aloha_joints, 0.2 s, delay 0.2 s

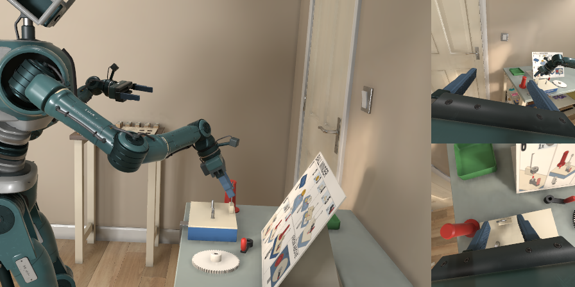R joints 54 31 -60 84 -148 79 61, 610 -215 915, 49 -14 -86, -28 -96 -1, 58. L joints -16 36 35 132 -88 49 -43, 421 307 1146, 83 -55 -7, -55 -82 -17, 110. Torso joints 459. Base. Camera 119 -1556 1363, 30 93 -21, 95 -30 5
[-0.282, 0.620, 0.611, 2.300, -1.537, 0.862, -0.748, 1.00, 0.936, 0.549, -1.044, 1.459, -2.575, 1.374, 1.061, 0.53, 0.459, 0.000, 0.000, 0.000]

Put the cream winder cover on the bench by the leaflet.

[-0.282, 0.620, 0.612, 2.300, -1.537, 0.862, -0.749, 1.00, 0.886, 0.520, -1.069, 1.364, -2.620, 1.267, 1.064, 0.53, 0.459, 0.000, 0.000, 0.000]
